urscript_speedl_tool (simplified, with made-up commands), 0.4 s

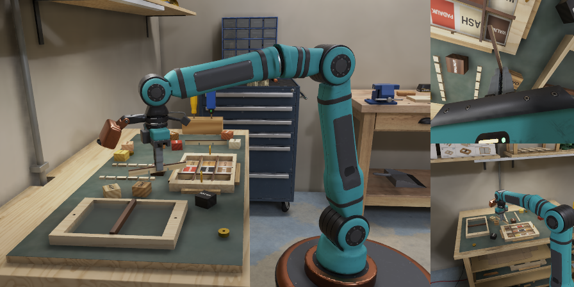R -170 378 1009, 0 100 0, 40 0 -92, 4. Base. Camera 466, 0 29 96, 100 1 0

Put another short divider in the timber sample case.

speedl(in_tool([0.227, -0.068, 0.007, -0.01, -0.01, 0.67]), a=5)
rq_move(255)
set_base([0.000, 0.000, 0.000])
